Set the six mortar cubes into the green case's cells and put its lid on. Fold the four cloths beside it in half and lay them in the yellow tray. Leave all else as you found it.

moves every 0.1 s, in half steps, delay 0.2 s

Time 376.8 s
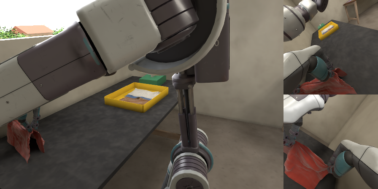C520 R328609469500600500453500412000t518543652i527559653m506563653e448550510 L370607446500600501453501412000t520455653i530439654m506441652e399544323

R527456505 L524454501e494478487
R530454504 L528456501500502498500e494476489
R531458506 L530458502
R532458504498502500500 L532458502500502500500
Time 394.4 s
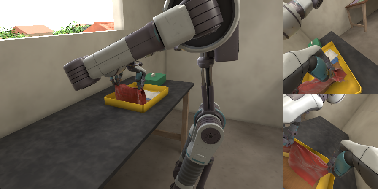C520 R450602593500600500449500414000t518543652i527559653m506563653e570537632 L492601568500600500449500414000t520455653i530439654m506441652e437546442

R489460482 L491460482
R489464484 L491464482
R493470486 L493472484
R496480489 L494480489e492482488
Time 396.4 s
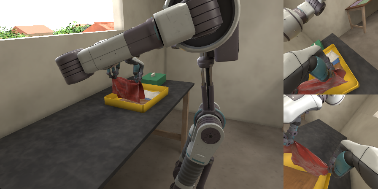C520 R447590588500600500449500414000t518543652i527559653m506563653e566534633 L489589563500600500449500414000t520455653i530439654m506441652e433538436

hold
hold
hold
hold
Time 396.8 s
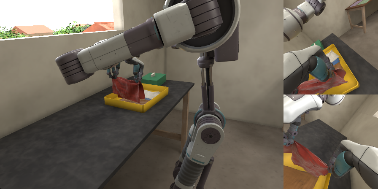C520 R447589588500600500449500414000t518543652i527559653m506563653e567534633 L489589563500600500449500414000t520455653i530439654m506441652e433538436

R500506502 L502506502
R501514504502500500500 L504514503
R503524507 L505524505
R503530507 L505530507
R502532509 L507532507
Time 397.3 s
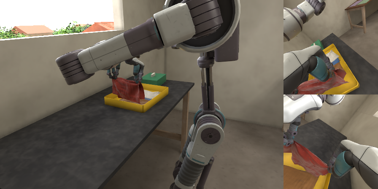C520 R447590588500600500449500414000t518543652i527559653m506563653e567535633 L489590563500600500449500414000t520455653i530439654m506441652e434539437

R504532509 L506532509
R504532511 L506532509
R506532511 L506532509
R506530513 L508530512
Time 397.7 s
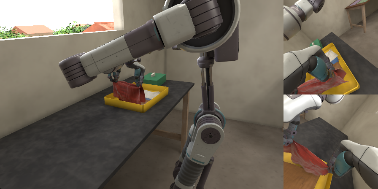C520 R448598590500600500449501414000t518543652i527559653m506563653e568536632 L491597565500600500449500414000t520455653i530439654m506441652e435543438

R507528514 L507528514
R507528516 L509528516
R509528518 L511528516
R511526518 L511526518
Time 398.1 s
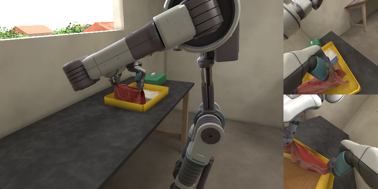C520 R449604593500600500449501414000t518543652i527559653m506563653e569538632 L492603567500600500449500414000t520455653i530439654m506441652e438546440

R511524518 L510524520
R510524520 L512524521
R510526520 L511526518e509508518
R512526521 L512524521
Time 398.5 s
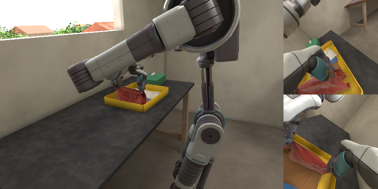C520 R451610596500600501449501414000t518543652i527559653m506563653e571538631 L494609571500600500449500414000t520455653i530439654m506441652e440550444

R510522520 L510522520
R512522523 L512522521
R512522523 L512522523502500500500
R512522523e508494502 L514522523
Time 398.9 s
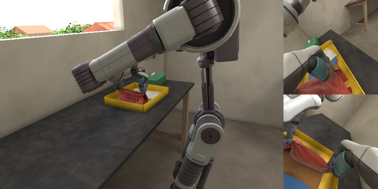C520 R454615601500600501449501414000t518543652i527559653m506563653e573539631 L497614576500600500449500414000t520455653i530439654m506441652e442552449

R512522523 L514522523
R512520523 L514520523
R514522523 L514522523
R511520525 L512522523
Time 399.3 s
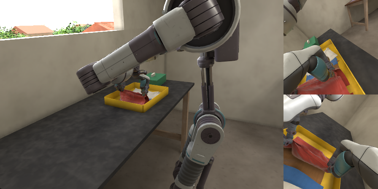C520 R456620606500600501449501414000t518543652i527559653m506563653e574538631 L499619581500600500449500414000t520455653i530439654m506441652e446555454

R511520525 L514520523
R513520525 L514520523e525526519
R514520523 L514518523e532540514
R510516520 L512516521e528534514
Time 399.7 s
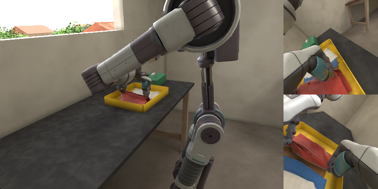C520 R459624611500600501449501414000t518543652i527559653m506563653e576539631 L502624586500600500449500414000t520455653i530439654m506441652e449557458

R509514518 L509514518
R506510513 L507510514
R505508507 L507506507
R503504505 L502504502
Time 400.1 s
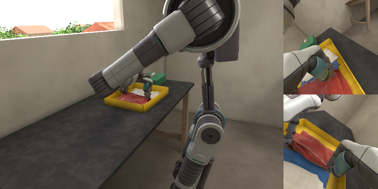C520 R461628615500600501449501414000t518543652i527559653m506563653e577539631 L504627590500600500449500414000t520455653i530439654m506441652e455563462

hold
hold
hold
hold
